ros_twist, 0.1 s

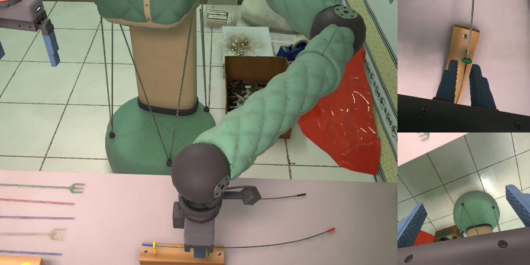R 726 -19 266, 0 0 -100, 0 -100 0, 110. L 950 381 58, 0 0 -100, 99 16 0, 18. Camera 1341 461 742, -70 -15 -70, -21 98 0

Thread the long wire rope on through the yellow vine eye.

right_twist: {linear: {x: -0.001, y: 0.001, z: 0.000}, angular: {x: 0.00, y: 0.00, z: 0.00}}
right_gripper: {position: 0.110}
left_twist: {linear: {x: 0.001, y: 0.001, z: -0.002}, angular: {x: 0.00, y: -0.04, z: 0.00}}
left_gripper: {position: 0.000}
